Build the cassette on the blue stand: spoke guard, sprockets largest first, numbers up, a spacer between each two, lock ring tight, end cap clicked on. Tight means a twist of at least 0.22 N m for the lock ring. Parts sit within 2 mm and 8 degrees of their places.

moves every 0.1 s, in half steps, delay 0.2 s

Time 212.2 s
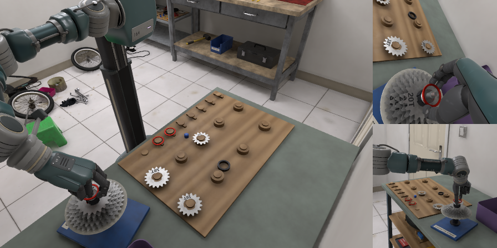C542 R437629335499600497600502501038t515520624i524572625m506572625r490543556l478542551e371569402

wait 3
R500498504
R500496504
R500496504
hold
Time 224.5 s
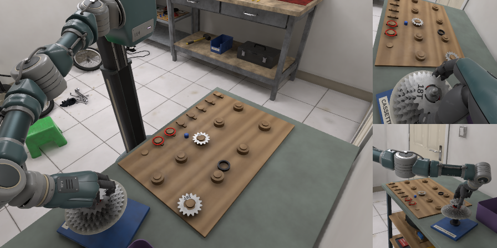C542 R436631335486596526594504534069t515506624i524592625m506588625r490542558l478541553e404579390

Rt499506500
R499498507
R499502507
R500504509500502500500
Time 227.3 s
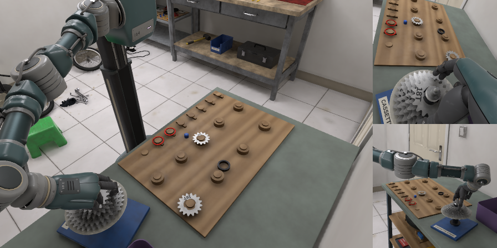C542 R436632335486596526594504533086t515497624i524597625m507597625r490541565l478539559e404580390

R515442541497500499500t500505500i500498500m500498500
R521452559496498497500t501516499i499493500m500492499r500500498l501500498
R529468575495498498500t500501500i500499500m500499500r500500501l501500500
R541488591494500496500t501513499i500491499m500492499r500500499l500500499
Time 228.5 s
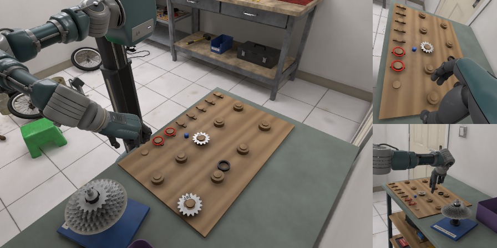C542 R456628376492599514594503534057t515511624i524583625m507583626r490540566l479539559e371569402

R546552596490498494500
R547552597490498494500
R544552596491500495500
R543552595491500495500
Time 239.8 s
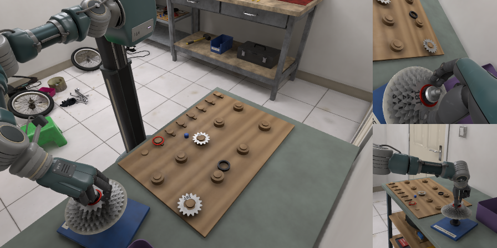C542 R436632335500600500600500501053t515511624i524579625m507579625r490540563l479539558e372569402

R502490504t500498500i500505500m500505500
R502466504t500490500i500510500m500511500r500500501
R512444506t500485500i500515500m500515500
R538434510t500487500i500512500m500513500
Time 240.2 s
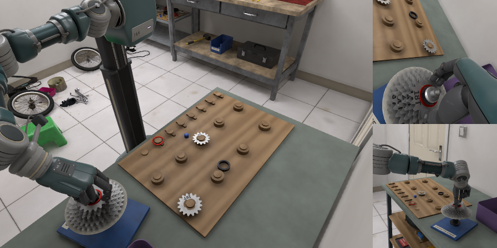C542 R437631335500600500600500502056t515512624i524582626m507582625r490540565l479539560e372569402

R568444516
R593468518
R602496518
R603520517
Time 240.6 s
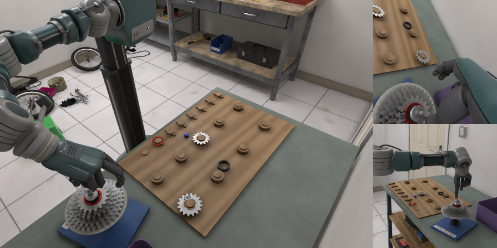C542 R447619337500600500600500501085t515497624i524596626m507596625r490540566l479539560e374570401

R599536517
R590552517501500497500
R583564516
R578572514
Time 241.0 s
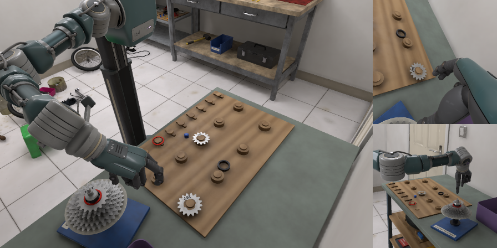C542 R468625340500600500600500502085t515496624i524596626m507597625r490540566l479539560e385578395

R576574515
R573574514499502498500e556536493
R569568514
R558556510
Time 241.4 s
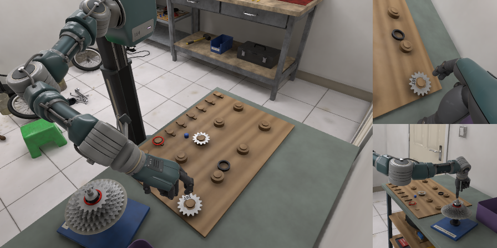C542 R485640343501600501600499502085t515496624i524596626m507597625r490540566l479539560e397586392

R542540509
R519520507
R504504505
hold
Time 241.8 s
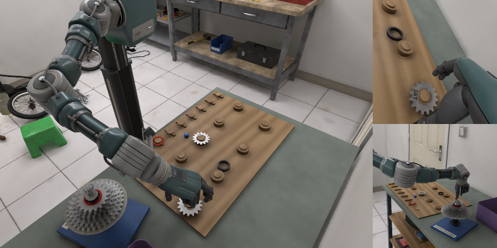C542 R495651344501600501600499501085t515496624i524596626m507597625r490540566l479539560e407592392

hold
R501516502498498501500
R501532502499498503500
R502538504
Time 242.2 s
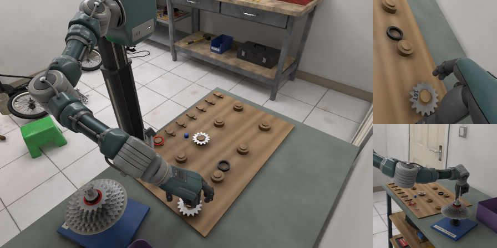C542 R496652344501600500600499501085t515496624i524596626m507597625r490540566l479539560e408593392

R499530503
hold
R499504503
hold
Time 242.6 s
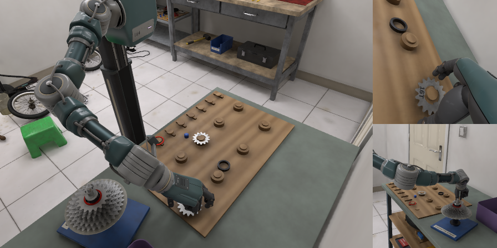C542 R496659344500600500600500502085t515496624i524596626m507597625r490540566l479539560e410595392

hold
Rt500504500i500498500m499497500
Rt500509500i500493500m499492500
R500498504t500513500i500489500m500488500
Rt500501500i500499500m500498500
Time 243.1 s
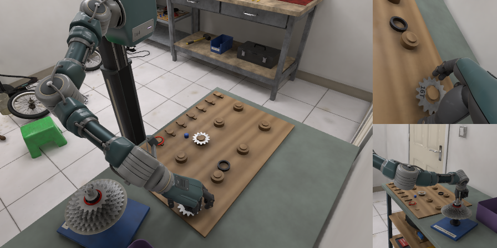C542 R496659344500600500600500502082t515499624i524595626m506595625r490540566l479539560e410596392

Rt500506500i499499500m500498500r500500499l500500499
Rt500506500i499499500m500498500r500500497l500500497
hold
Rt500505500i500497500m500496500r500500497l501500497
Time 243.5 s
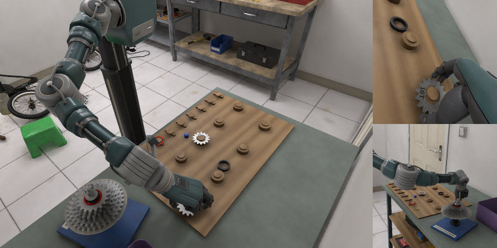C542 R496659344500600500600500502068t515507624i524589626m506589625r490540565l479539559e410596392

Rr500500497l501501498
Rt500505500i500497500m500496499l500501498
Rr499501498l500501498
hold
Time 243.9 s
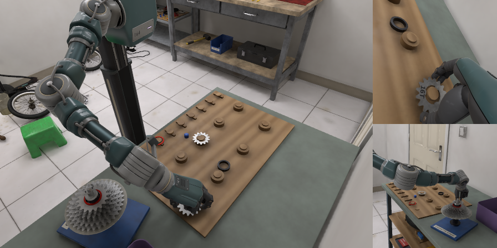C542 R496660344500600500600500502065t515508624i523588626m506588626r491540561l479540555e410596392

hold
R495474503
R487450502500498500500
R467426500500494500500
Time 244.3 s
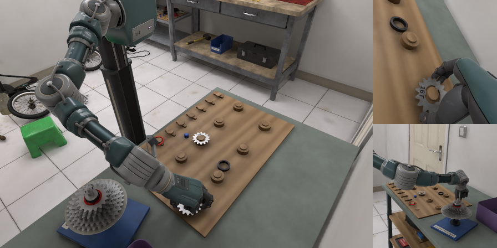C542 R496659344500600500600500502065t515508624i523588626m506588625r490541560l479541554e410596392

R445418497500490500500
R430414493500486500500
R423418492502486499500e456460501
R420422494502484499500
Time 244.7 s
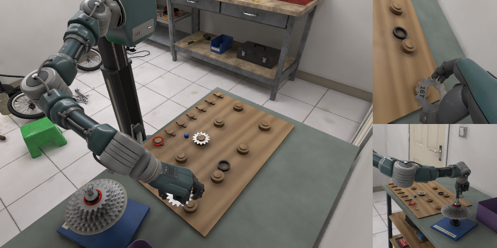C542 R488644343500600500600500507065t515508624i523588626m506588625r490541560l479541554e404590392

R417422493502484499500
R414428492502484499500
R409436490502484499500
R402452489500484500500
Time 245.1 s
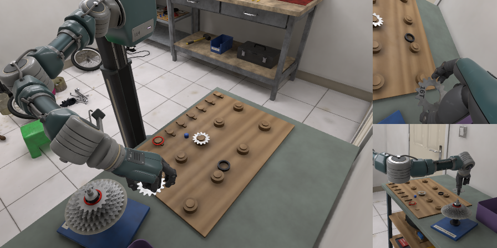C542 R471628341501600501598499518065t515508624i523588626m506588625r490541560l479541554e394582393

R397466489500484500500
R395488488501486502500
R402504489503488501500
R428520493
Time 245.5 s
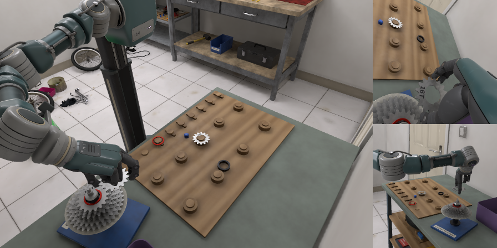C542 R450619338501600501596498529065t515508624i523588626m506588625r490541560l479541554e385577395

R454528497500496500500
R479520501
hold
hold
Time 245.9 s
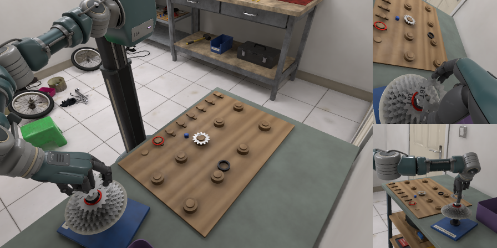C542 R437623336501600503594498534065t515508624i523588626m506588625r490541560l479541554e381575397

hold
R501508502
R501516502
R502520504
R502518504
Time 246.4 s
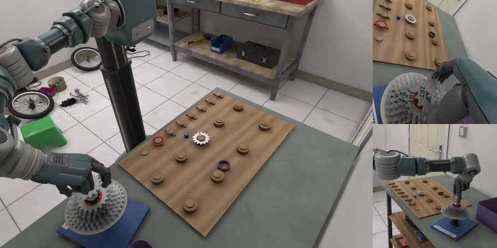C542 R436624336501600502594498534065t515508624i523588626m506588625r490541560l479541554e381576397

R502518504
R500516504
R499510503
hold
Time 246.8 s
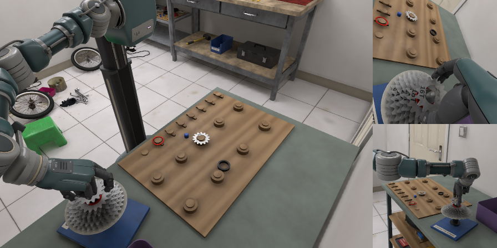C542 R437629335501600503594498534065t515508624i523588626m506588625r490541560l479541554e382577397

hold
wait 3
R498500505
R498502505
R498504505
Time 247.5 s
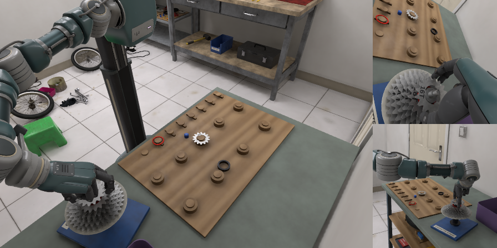C542 R437630335501600503594498534065t515508624i523588626m506588625r490541560l479541554e382577397

R500508504
R500508504
hold
hold
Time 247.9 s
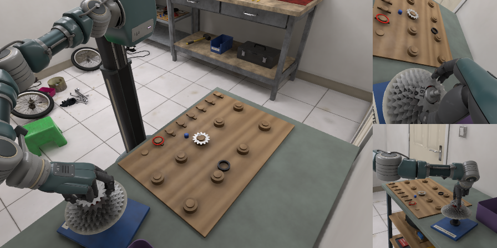C542 R437631335501600502594498534065t515508624i523588626m506588625r490541560l479541554e381577397

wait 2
Rt500504500i500499500m500498500r500501499
Rt500501500m500499500r500501500
Rt500499500i500501500m500501500r500500501
Rt500499500i500501500m500501500r500499500
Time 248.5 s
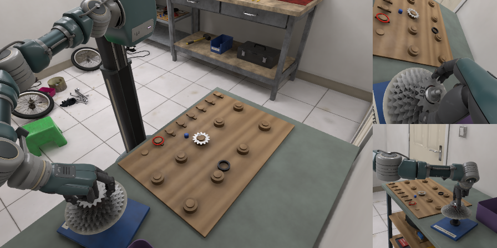C542 R437632335501600503594498534065t515508624i523588626m506588625r490541559l479541554e382577397

Rt500498500i500502500m500502500
Rt500498500i500503500m500503500
Rt500496500i500504500m500504500
Rt500496500r500500502l500500502
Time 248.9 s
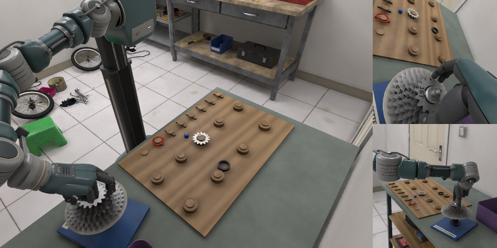C542 R437632335501600503594498534069t515506624i524589626m506590625r490540559l479540554e382577397

Rm500501500l500500503
Rt500498500l500500503
Rr500500502
Rr500500502l500500502
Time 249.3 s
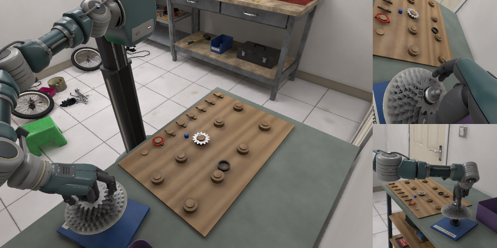C542 R437632335501600503594498534076t515502624i524593626m506593625r490540561l478540555e382577397

Rr500500502
Rr500500502
Rr500500502l500499501
R500494504t500503500i500498500m500497500r500500502l501499501
R500470509t500505500i500492500m500495500
R503444516t500505500i500490500m500495500r500500501
R514434542t500505500i500496500m500495500
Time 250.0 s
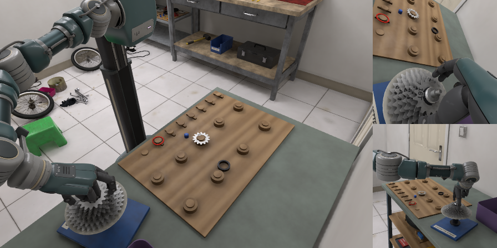C542 R437631336501600503594498534074t515502624i524591626m506591625r490540565l479539559e382577397

R525442570t500505500i500497500m500495500
R536468594498498501500t500505500m500496500
R541494604t501508500i500495500m500496500r500500499
R545518607t500501500i500499500m500499500r500500501e462470527
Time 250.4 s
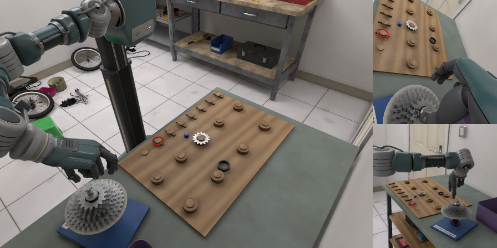C542 R441619345501600502594499534061t515508624i524584626m506585625r490540566l479539559e375571400

R543530604r500500501
R540544598500500500500t500498500i500502500
R539554595
R540560592
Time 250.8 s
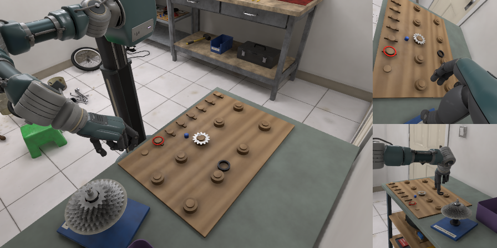C542 R450623367500600501594499535057t515511624i524582626m506583625r490540566l479539559e367564406

R538562593
R537562591500498500500
R537560591497498499500
R538560588
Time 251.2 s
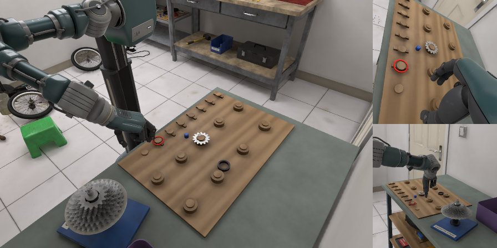C542 R457636386500600501594500535057t515511624i524583626m506583625r490540567l479539559e366562407

R537558587
R531550574500500500500
R523538558
R514520533
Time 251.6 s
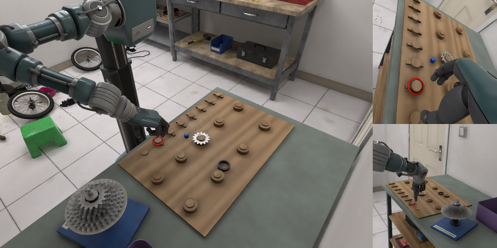C542 R465649404500600500593500536057t515511624i524583626m506583625r490540567l479539559e369566404

hold
hold
hold
hold
hold
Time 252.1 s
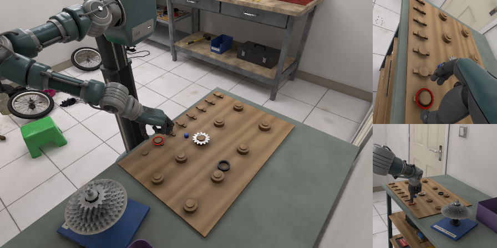C542 R467652409500600500593500536057t515511624i524583626m506583625r490540567l479539559e372570402

hold
R499500503
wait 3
R501516502498500501500
R500532500
R501536502
R499530503
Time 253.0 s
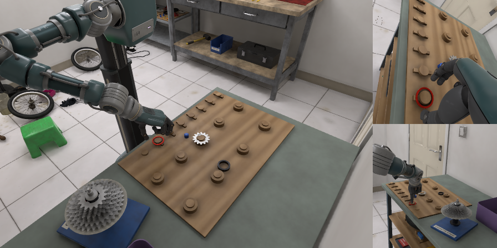C542 R467654409500600500593500536057t515511624i524583626m506583625r490540567l479539559e372570402

R500518504
hold
hold
hold
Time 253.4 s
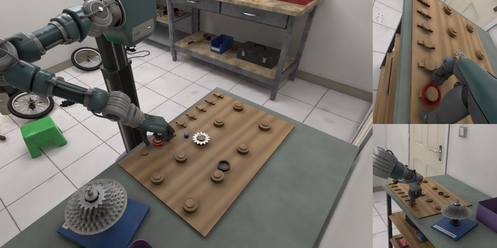C542 R467660409500600500593500536057t515511624i524583626m506583625r490540567l479539559e374573400

R499498503
Rt500506500i500495500m500495500
Rt500511500i500489500m500489500
Rt500512500i500488500m500488500
Rt500504500i500498500m500499500r500500499
Rt500508499i500498499m500498499r500500497l500500498
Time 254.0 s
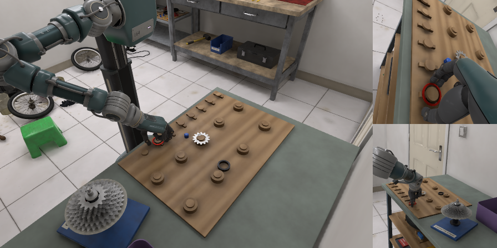C542 R467660409500600500593500536042t515518624i524575626m506575625r490540567l479539559e374573401

Rt501514497i499495498m500495498
Ri499493498r500500497l501500497
Rt501513497i499492498m500492498r500500497
Ri499491499r500500497l501500498
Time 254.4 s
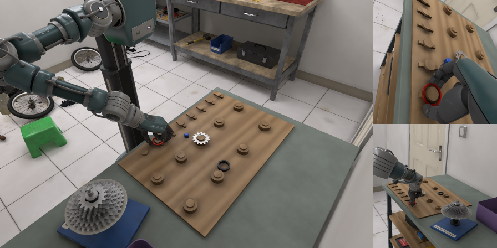C542 R467660409500600500593500536038t515522624i524574625m506574625r490540564l479539558e374573401

Ri499492499r500500497l500500498
Rr500500497l500500498
R500486500t501509498i500495499m500496499l500500498
R497462495r500501497l500501498
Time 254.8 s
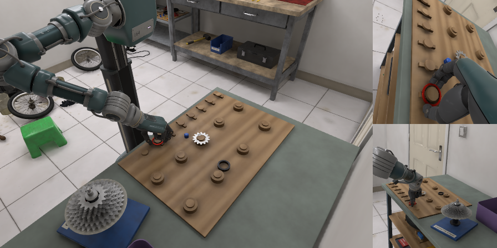C542 R467660409500600500593500536037t515522624i523573625m506573625r490540560l479540555e374573401

R490442478500502500500l500501498
R476432454500506500500
R468430429498508501500
R463432418498510501500r499501499l500501499
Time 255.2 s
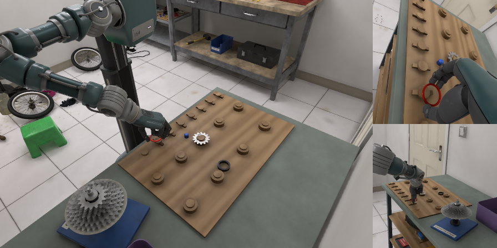C542 R466652405500600500594500535037t515521624i524573625m506573625r491540557l479541552e372569402

R462436412499510498500
R460440413499510498500
R460440413500510500500r500502499
R462438412498512501500
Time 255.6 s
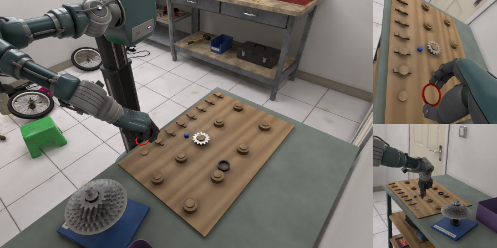C542 R458638387500600499596500528037t515521624i524573625m506573625r490541556l478542551e366561407

R461440410498512501500
R459444411498510501500
R459452409498510501500
R459458404497510499500
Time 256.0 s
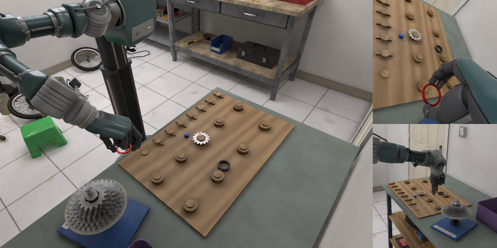C542 R450626368500600498598500520037t515521624i524573625m506573625r490543556l478542551e364559409

R458472403499510498500
R457490401500508500500t500510498
R465510417498506501500
R477528442498504501500t501512498i499494499m500495499
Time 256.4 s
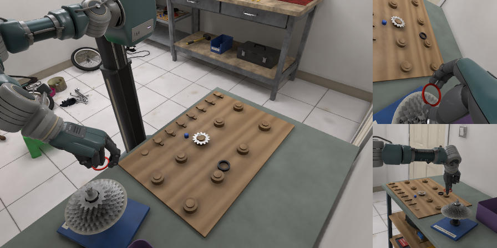C542 R441619347501600498599500513037t515521624i524573625m506573625r490543556l478542551e366562406

R486526471t501513498i499493499
R494514492498502501500t501509498i499495499m500496499
hold
hold
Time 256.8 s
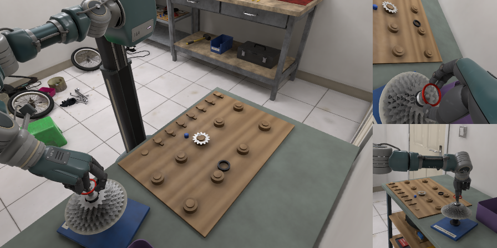C542 R437623336500600498599500511037t515521624i524573625m506573625r490543556l478542551e372569402

Rt501510499
hold
hold
R500506504
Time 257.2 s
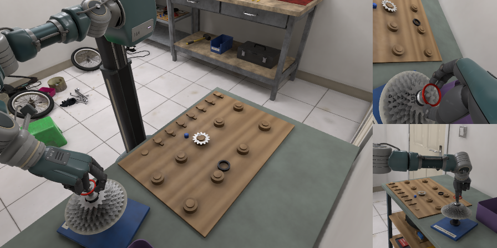C542 R436623335500600497599500510038t515521624i524573625m506573625r490543556l478542551e372568402

R500514504
R500518504
R501518502
R501516502
